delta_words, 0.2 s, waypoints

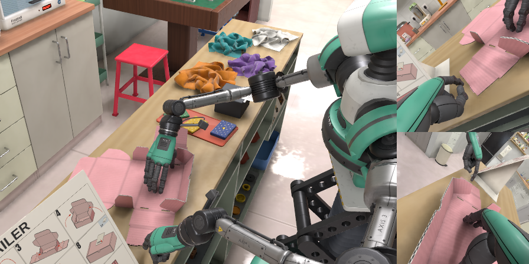R -58 860 916, -2 100 -3, -28 -3 -96, 96, tips 15 -16 122, 21 104 125, 4 108 123, -13 107 122, -28 103 103. L -35 855 619, 0 100 0, 96 0 -28, 0, tips 33 -78 95, 29 -109 121, 6 -40 64, -10 -37 59, -22 -38 54. Base. Camera 873, 3 59 80, 100 -5 0

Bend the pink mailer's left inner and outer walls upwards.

R right 2 down 21 away 3 tipaway 1 tipright 1 close 3t500505502i500501500m500498502r500500500l500501499 L left 2 down 5 near 2 tipaway 0t500500500i500500500m500500500r500500500l501501501 B500500500
